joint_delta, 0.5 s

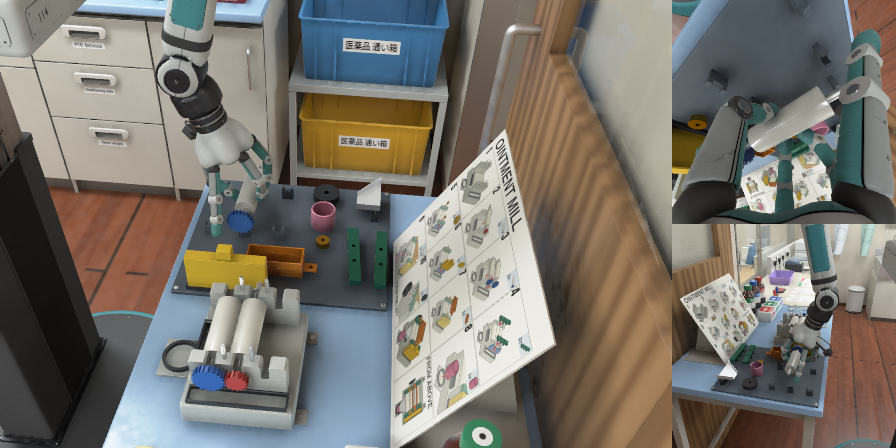R joints -7 60 134 5 -36 5, 415 33 76, 37 -1 -93, 93 -4 37, 33, tips 0 -25 146, 102 -33 139, 13 21 145, -13 21 146, -104 -34 137. Torso joints 929. Base. Camera 617 -830 776, -4 75 -66, 100 8 4

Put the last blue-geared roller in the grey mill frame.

R674350440427860440485t500527483i495502504m491481489r509479488l509503506 B500500500
